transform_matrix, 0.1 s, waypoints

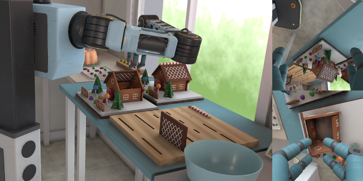R 483 -107 1029, 29 45 -85, -54 -65 -53, 19, tips 19 -18 131, 19 18 131, -19 18 131, -19 -18 131. L 383 308 1045, 11 -43 -90, 97 23 1, 112, tips 19 66 131, 19 -66 131, -19 -66 131, -19 66 131. Base. Camera -783 -903 1352, 82 50 -29, 54 -84 6
right matrix: 0.788 -0.543 0.290 0.483 -0.613 -0.650 0.448 -0.107 -0.055 -0.531 -0.846 1.029; gripper: 0.019; thumb: 0.019 -0.018 0.131; index: 0.019 0.018 0.131; middle: -0.019 0.018 0.131; ring: -0.019 -0.018 0.131
left matrix: -0.203 0.973 0.107 0.383 0.873 0.229 -0.431 0.308 -0.443 0.006 -0.896 1.045; gripper: 0.112; thumb: 0.019 0.066 0.131; index: 0.019 -0.066 0.131; middle: -0.019 -0.066 0.131; ring: -0.019 0.066 0.131
base: 0.000 0.000 0.000

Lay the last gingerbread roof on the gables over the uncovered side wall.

right matrix: 0.594 -0.742 0.310 0.445 -0.791 -0.470 0.391 -0.175 -0.144 -0.478 -0.866 1.021; gripper: 0.020; middle: -0.019 0.019 0.131
left matrix: -0.195 0.976 0.102 0.384 0.876 0.220 -0.430 0.309 -0.442 0.005 -0.897 1.044
